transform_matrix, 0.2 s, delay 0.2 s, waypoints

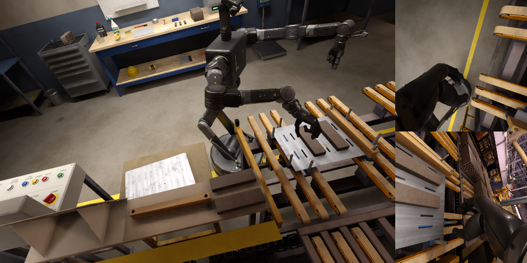R 535 -407 314, 12 -35 -93, 99 12 8, 43, tips 15 18 125, 24 76 126, 6 76 125, -10 41 66, -22 39 59. L 606 235 311, -3 -65 -76, 2 -76 65, 28, tips 15 -26 124, 24 -68 125, 6 -68 125, -10 -40 66, -21 -39 59. Base. Camera 504 -1137 1065, -45 55 -70, 87 46 -18
right matrix: -0.086 0.989 0.122 0.535 0.929 0.124 -0.350 -0.407 -0.361 0.083 -0.929 0.314; gripper: 0.043; thumb: 0.015 0.018 0.125; index: 0.024 0.076 0.126; middle: 0.006 0.076 0.125; ring: -0.010 0.041 0.066; little: -0.022 0.039 0.059
left matrix: 0.999 0.018 -0.034 0.606 -0.008 -0.761 -0.649 0.235 -0.037 0.648 -0.760 0.311; gripper: 0.028; thumb: 0.015 -0.026 0.124; index: 0.024 -0.068 0.125; middle: 0.006 -0.068 0.125; ring: -0.010 -0.040 0.066; little: -0.021 -0.039 0.059
base: 0.000 0.000 0.000

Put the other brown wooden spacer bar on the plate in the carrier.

right matrix: 0.149 0.988 0.030 0.443 0.922 -0.128 -0.366 -0.519 -0.357 0.083 -0.930 0.326; gripper: 0.044; middle: 0.006 0.075 0.125; ring: -0.010 0.041 0.065; little: -0.021 0.039 0.059
left matrix: 0.999 0.018 -0.033 0.605 -0.008 -0.761 -0.649 0.235 -0.037 0.649 -0.760 0.311; index: 0.024 -0.069 0.125; ring: -0.010 -0.041 0.065
